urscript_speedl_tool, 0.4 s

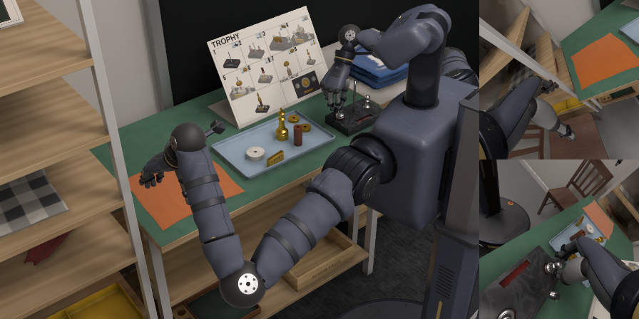R 255 1061 1716, 8 100 4, -61 8 -79, 8, tips 15 34 124, 24 57 125, 6 58 125, -10 42 56, -22 42 51. L -213 909 1139, 0 100 0, 71 0 -70, 96, tips 15 12 123, 21 -106 124, 4 -106 125, -13 -107 122, -28 -104 102. Base. Camera 1918, -4 59 81, 100 6 0

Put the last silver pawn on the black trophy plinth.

speedl(in_tool([-0.002, 0.010, 0.008, 0.32, 0.10, 0.00]), a=5) # right
rq_move(255) # right
set_thumb([0.002, 0.001, 0.000]) # right
set_index([0.000, 0.000, 0.000]) # right
set_middle([0.000, 0.000, 0.000]) # right
set_ring([0.001, 0.004, -0.001]) # right
set_little([0.000, 0.000, 0.000]) # right
speedl(in_tool([0.000, 0.000, 0.000, 0.00, 0.00, 0.00]), a=5) # left
rq_move(0) # left
set_thumb([0.000, 0.000, 0.000]) # left
set_index([0.000, 0.000, 0.000]) # left
set_middle([0.000, 0.000, 0.000]) # left
set_ring([0.000, 0.000, 0.000]) # left
set_little([0.000, 0.000, 0.000]) # left
set_base([0.000, 0.000, 0.000])
